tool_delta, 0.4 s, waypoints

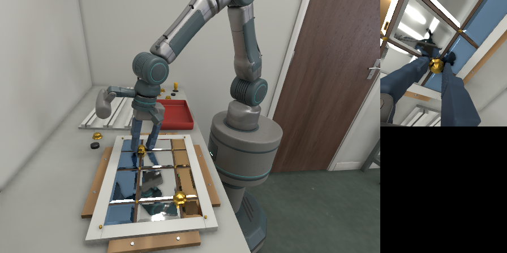R -141 368 520, -18 98 -9, -87 -20 -45, 33. Base. Camera 405, 4 48 88, 100 -8 0

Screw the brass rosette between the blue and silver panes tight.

R512495499500521400500 B500500500
